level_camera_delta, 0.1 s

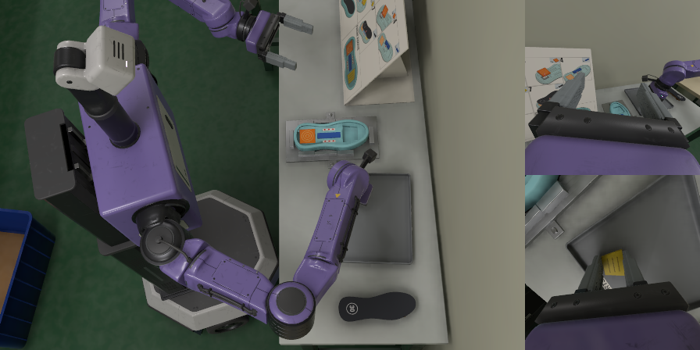R 43 1444 530, 8 98 19, 91 1 -42, 37. L -70 1190 821, 91 11 -40, -41 4 -91, 94. Base. Camera 2267, -12 92 38, 99 13 0

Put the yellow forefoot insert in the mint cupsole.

R501482502500507500495
